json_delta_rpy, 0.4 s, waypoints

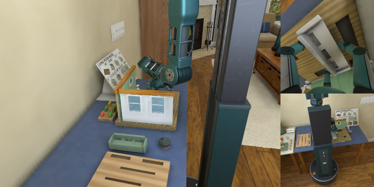R 187 -231 89, 1 0 -100, 90 43 0, 92, tips 0 -65 153, 36 21 153, -48 28 152. Base. Camera 87 760 631, 18 -88 -44, -98 -18 -5

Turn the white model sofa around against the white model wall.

{"arm": {"position": {"x": 19.9, "y": -36.4, "z": 18.1}, "rotation": {"roll": 0.1, "pitch": -8.3, "yaw": -22.9}, "grip": 0.52, "thumb": {"thumb_x": 0.0, "thumb_y": 0.6, "thumb_z": 0.1}, "index": {"index_x": -8.2, "index_y": -4.4, "index_z": -1.7}, "middle": {"middle_x": 4.4, "middle_y": -2.1, "middle_z": 0.0}}}
